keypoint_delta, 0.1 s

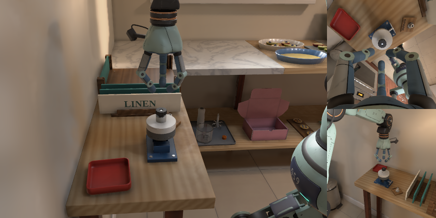R 1 261 613, 0 100 0, 88 0 48, 29, tips 0 -27 145, 18 10 143, -18 10 143. Base. Camera 456, 1 47 88, 100 -1 0

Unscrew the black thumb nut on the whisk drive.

R492502507479500509521500492t500495501i509505503m491506503 B500500500
